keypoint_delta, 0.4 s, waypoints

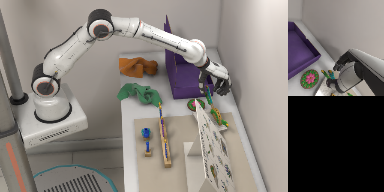R 276 1298 1583, -7 100 -4, 92 8 38, 44, tips 32 32 177, 28 92 176, 6 102 178, -17 103 172, -39 106 155. Base. Camera 1440, -2 64 77, 100 3 0

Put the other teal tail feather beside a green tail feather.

R500500500504500502496499499t498504500i501501501l500500500 B500500500
